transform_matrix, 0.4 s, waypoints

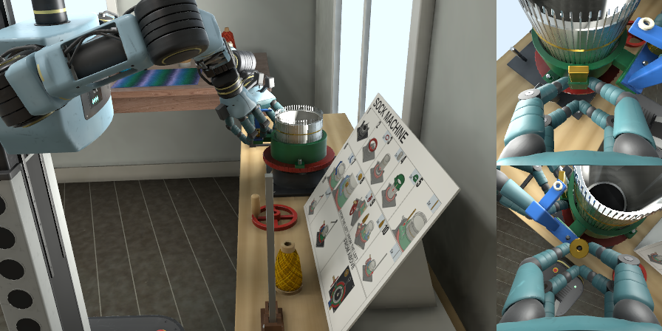R 440 82 895, 31 27 -91, 65 -76 0, 20, tips 18 -18 130, 19 18 130, -19 5 126, -19 -5 126. L 499 189 854, 39 -55 -74, -82 -57 0, 19, tips 19 17 130, 19 -19 131, -19 -4 125, -19 4 125. Base. Camera 446 -1002 1321, -2 91 -42, 100 0 -4
right matrix: 0.693 0.651 0.309 0.440 0.593 -0.759 0.268 0.082 0.409 -0.002 -0.912 0.895; gripper: 0.020; thumb: 0.018 -0.018 0.130; index: 0.019 0.018 0.130; middle: -0.019 0.005 0.126; ring: -0.019 -0.005 0.126
left matrix: 0.424 -0.819 0.387 0.499 -0.608 -0.574 -0.549 0.189 0.672 -0.002 -0.741 0.854; gripper: 0.019; thumb: 0.019 0.017 0.130; index: 0.019 -0.019 0.131; middle: -0.019 -0.004 0.125; ring: -0.019 0.004 0.125
base: 0.000 0.000 0.000

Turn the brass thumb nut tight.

right matrix: 0.876 0.254 0.411 0.437 0.232 -0.967 0.105 0.090 0.424 0.003 -0.906 0.897; gripper: 0.022; thumb: 0.018 -0.020 0.130; index: 0.019 0.020 0.131; middle: -0.019 0.007 0.127; ring: -0.019 -0.007 0.127
left matrix: 0.424 -0.818 0.388 0.499 -0.605 -0.575 -0.550 0.189 0.673 -0.002 -0.739 0.855; gripper: 0.004; thumb: 0.019 -0.020 0.107; index: 0.018 0.034 0.077; middle: -0.019 0.032 0.089; ring: -0.019 -0.033 0.089
